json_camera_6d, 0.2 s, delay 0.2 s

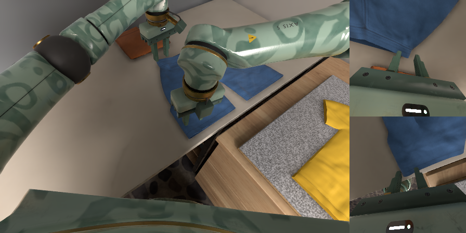R 50 4 432, 0 50 87, 92 -34 19, 34. L -50 -225 568, 0 51 86, -77 55 -32, 35. Base. Head 5 60. Camera 559, 0 -50 -87
{"right": {"position": [0.050, 0.004, 0.432], "rotation": [-0.390, -0.799, 0.458, 0.921, -0.340, 0.191], "gripper": 0.034}, "left": {"position": [-0.050, -0.225, 0.568], "rotation": [0.633, 0.667, -0.393, -0.774, 0.546, -0.320], "gripper": 0.035}, "base": [0.000, 0.000, 0.000], "head": [0.089, 1.049]}

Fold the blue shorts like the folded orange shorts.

{"right": {"position": [0.047, 0.014, 0.432], "rotation": [-0.557, -0.721, 0.413, 0.831, -0.485, 0.274], "gripper": 0.034}, "left": {"position": [-0.037, -0.232, 0.577], "rotation": [0.573, 0.709, -0.412, -0.820, 0.495, -0.288], "gripper": 0.035}, "base": [0.000, 0.000, -0.001], "head": [0.090, 1.049]}
